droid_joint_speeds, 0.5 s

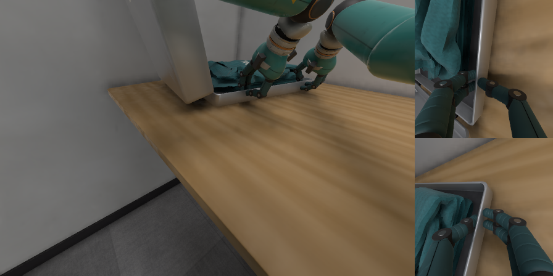R joints 80 9 28 48 -16 -63 132, 801 -265 31, 65 -12 -75, -58 -72 -38, 3, tips 0 -15 144, 12 6 146, -12 5 146. L joints 105 9 -77 49 -128 84 -77, 651 -50 32, 47 25 -84, -67 -52 -53, 0, tips 0 -2 139, 12 -17 147, -12 -17 148. Torso joints 420. Base. Head 8 34. Camera 188 12 171, 82 12 -56, 14 -99 0

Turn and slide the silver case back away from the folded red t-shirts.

[0.00, 0.00, 0.00, 0.00, -0.01, 0.00, 0.00, 1.00, 0.000, 0.000, 0.000, 0.000, 0.000, 0.000, 0.000, 0.000, 0.000, 0.00, 0.01, 0.00, 0.01, 0.00, 0.00, 0.00, 1.00, 0.000, 0.000, 0.000, 0.000, 0.000, 0.000, 0.000, 0.000, 0.000, 0.000, 0.010, -0.031, 0.048, 0.00, 0.00]
